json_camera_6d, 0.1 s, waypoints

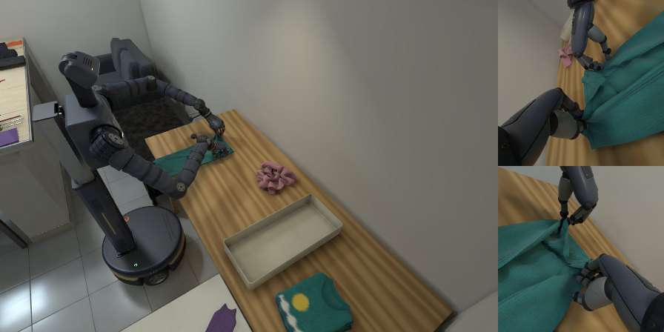R -181 -62 1619, 3 69 72, 61 -59 53, 16, tips 15 31 124, 21 62 125, 4 62 125, -12 63 122, -28 64 109. L -191 -200 1717, 22 59 77, -73 -43 54, 0, tips 15 -38 125, 21 -50 126, 6 -48 126, -12 -47 121, -28 -49 109. Base. Camera 1896, 0 -72 -69
{"right": {"position": [-0.181, -0.062, 1.619], "rotation": [-0.792, -0.423, 0.440, 0.610, -0.588, 0.531], "gripper": 0.016, "thumb": [0.015, 0.031, 0.124], "index": [0.021, 0.062, 0.125], "middle": [0.004, 0.062, 0.125], "ring": [-0.012, 0.063, 0.122], "little": [-0.028, 0.064, 0.109]}, "left": {"position": [-0.191, -0.200, 1.717], "rotation": [-0.649, 0.682, -0.338, -0.727, -0.426, 0.538], "gripper": 0.000, "thumb": [0.015, -0.038, 0.125], "index": [0.021, -0.050, 0.126], "middle": [0.006, -0.048, 0.126], "ring": [-0.012, -0.047, 0.121], "little": [-0.028, -0.049, 0.109]}, "base": [0.000, 0.000, 0.000]}

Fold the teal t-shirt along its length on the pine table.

{"right": {"position": [-0.182, -0.060, 1.620], "rotation": [-0.789, -0.426, 0.443, 0.613, -0.591, 0.524], "gripper": 0.017, "thumb": [0.014, 0.030, 0.125], "index": [0.021, 0.062, 0.126], "middle": [0.004, 0.062, 0.126], "ring": [-0.012, 0.063, 0.122], "little": [-0.028, 0.065, 0.109]}, "left": {"position": [-0.194, -0.216, 1.718], "rotation": [-0.650, 0.681, -0.339, -0.727, -0.426, 0.538], "gripper": 0.000, "thumb": [0.021, -0.078, 0.102], "index": [0.018, -0.026, 0.114], "middle": [0.005, -0.036, 0.119], "ring": [-0.012, -0.047, 0.121], "little": [-0.028, -0.049, 0.109]}, "base": [0.000, 0.000, 0.000]}
